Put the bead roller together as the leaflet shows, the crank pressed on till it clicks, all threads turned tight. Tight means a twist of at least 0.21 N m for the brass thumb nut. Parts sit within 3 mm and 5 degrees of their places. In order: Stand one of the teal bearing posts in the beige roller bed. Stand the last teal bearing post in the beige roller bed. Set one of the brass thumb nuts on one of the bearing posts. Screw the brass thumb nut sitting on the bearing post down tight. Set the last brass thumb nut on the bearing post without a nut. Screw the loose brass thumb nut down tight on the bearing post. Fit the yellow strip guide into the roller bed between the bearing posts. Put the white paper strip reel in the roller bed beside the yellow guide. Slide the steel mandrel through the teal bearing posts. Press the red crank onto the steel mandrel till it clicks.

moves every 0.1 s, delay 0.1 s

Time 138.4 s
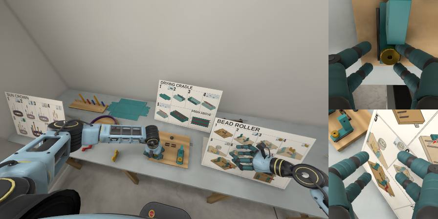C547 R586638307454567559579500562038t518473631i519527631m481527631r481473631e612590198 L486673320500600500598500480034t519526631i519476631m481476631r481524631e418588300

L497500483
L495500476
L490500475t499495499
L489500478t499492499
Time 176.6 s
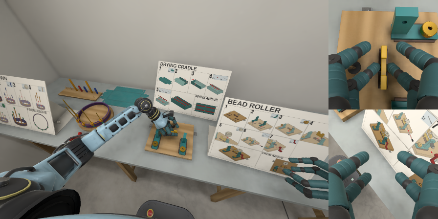C547 R607604280454567558578500562038t518473631i519527631m481527631r481473631e601590182 L513636337565575486480499402040t519529631i519472631m481483632r481517632e423602290

L499477499t500514500i500486500m500474499r500525499
R499495500 L499463504500497499500t500506500
L497452511500495499500m500495500e501489511
L496444519500491499500r500502500
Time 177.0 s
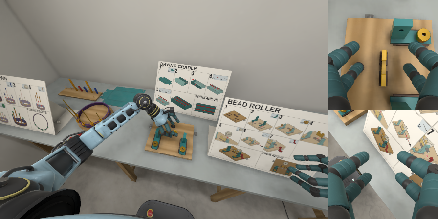C547 R607601280454567558578500562038t518473631i519527631m481527631r481473631e602589182 L513626338566574488483499401067t519542631i519459631m481459631r481541631e422600293

L495441525500488499500
L494440530500485498500
L493440532500483498500
L493440533500482498500
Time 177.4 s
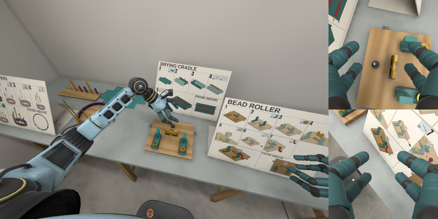C547 R607601280454567558578500562038t518473631i519527631m481527631r481473631e602589182 L512607347568573498498499400067t519542631i519458631m481458631r481542631e423594298

L493440533500482498500
L493440534501481498500e510477519
L492441534501481498500
L493441534501482498500
